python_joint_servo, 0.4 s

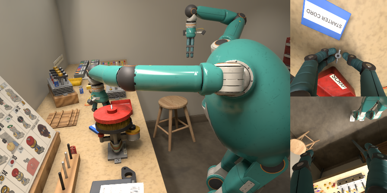R joints 103 135 -53 132 128 -101 -60, 248 -401 1081, 0 0 -100, 0 100 0, 126, tips 0 -75 146, 12 74 147, -12 74 147. L joints 111 39 -85 59 -79 83 31, 620 99 869, -3 -2 -100, 98 -22 -3, 16, tips 0 18 145, 12 -14 146, -12 -17 146. Torso joints 416. Base. Camera 125 1020 1374, 27 -89 -37, -96 -26 -6
right.servo_j([1.798, 2.350, -0.929, 2.299, 2.232, -1.769, -1.054])
right.gripper.move(0.126)
right.move_thumb(0.000, -0.075, 0.146)
right.move_index(0.012, 0.074, 0.147)
right.move_middle(-0.012, 0.074, 0.147)
left.servo_j([1.932, 0.676, -1.484, 1.035, -1.379, 1.450, 0.539])
left.gripper.move(0.016)
left.move_thumb(0.000, 0.018, 0.145)
left.move_index(0.012, -0.014, 0.146)
left.move_middle(-0.012, -0.017, 0.146)
torso.move(0.416)
base.move(0.000, 0.000, 0.000)

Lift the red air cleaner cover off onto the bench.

left.servo_j([2.007, 0.700, -1.456, 1.034, -1.345, 1.537, 0.540])
left.gripper.move(0.051)
left.move_thumb(0.000, 0.035, 0.145)
left.move_index(0.012, -0.034, 0.146)
left.move_middle(-0.012, -0.034, 0.146)
